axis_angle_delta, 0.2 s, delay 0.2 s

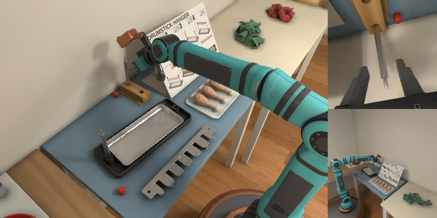R 757 25 177, 72 10 -69, -13 99 0, 44. Camera 55 539 838, 49 -47 -73, -69 -72 0

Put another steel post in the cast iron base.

position: 1.2 -0.1 -0.5; rotation: 0.01 -0.78 -0.62 0.8
